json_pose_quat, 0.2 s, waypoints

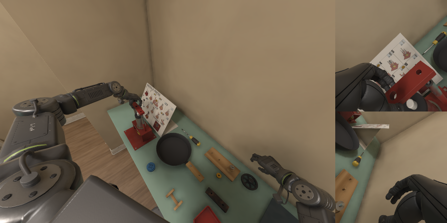R 502 -279 228, 42 -4 -91, 65 72 26, 29, tips 12 19 104, 20 60 105, 5 60 105, -9 33 55, -18 33 50. L 551 454 299, 1 0 -100, -87 48 0, 27, tips 13 -19 104, 20 -58 106, 5 -58 105, -8 -36 47, -18 -36 42. Base. Camera 129 36 801, 65 29 -70, 41 -91 0
{"right": {"position": [0.502, -0.279, 0.228], "rotation": [0.206, 0.372, 0.903, 0.061], "gripper": 0.029, "thumb": [0.012, 0.019, 0.104], "index": [0.020, 0.060, 0.105], "middle": [0.005, 0.060, 0.105], "ring": [-0.009, 0.033, 0.055], "little": [-0.018, 0.033, 0.050]}, "left": {"position": [0.551, 0.454, 0.299], "rotation": [0.003, -0.508, 0.861, 0.000], "gripper": 0.027, "thumb": [0.013, -0.019, 0.104], "index": [0.020, -0.058, 0.106], "middle": [0.005, -0.058, 0.105], "ring": [-0.008, -0.036, 0.047], "little": [-0.018, -0.036, 0.042]}, "base": [0.000, 0.000, 0.000]}

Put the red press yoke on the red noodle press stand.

{"right": {"gripper": 0.028, "index": [0.020, 0.059, 0.105]}, "left": {"position": [0.551, 0.454, 0.291], "gripper": 0.012, "thumb": [0.014, -0.041, 0.098], "index": [0.019, -0.046, 0.102], "middle": [0.004, -0.048, 0.101], "ring": [-0.008, -0.035, 0.048]}}
